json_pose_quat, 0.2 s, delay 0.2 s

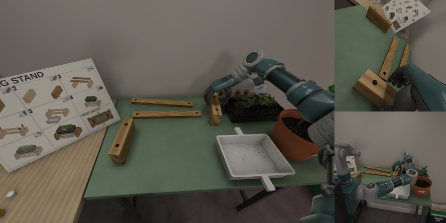R 609 -266 81, 0 -1 -100, 13 99 -1, 53, tips 15 13 124, 21 81 125, 4 81 125, -12 81 122, -28 84 109. Base. Head -3 43. Camera 137 -8 477, 73 -3 -68, -5 -100 0
{"arm": {"position": [0.609, -0.266, 0.081], "rotation": [0.001, -0.066, -0.998, 0.003], "gripper": 0.053, "thumb": [0.015, 0.013, 0.124], "index": [0.021, 0.081, 0.125], "middle": [0.004, 0.081, 0.125], "ring": [-0.012, 0.081, 0.122], "little": [-0.028, 0.084, 0.109]}, "base": [0.000, 0.000, 0.000], "head": [-0.050, 0.749]}

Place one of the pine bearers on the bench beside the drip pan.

{"arm": {"position": [0.608, -0.266, 0.060], "rotation": [0.000, -0.066, -0.998, 0.003], "gripper": 0.054, "middle": [0.004, 0.081, 0.126], "little": [-0.027, 0.084, 0.109]}, "head": [-0.048, 0.749]}
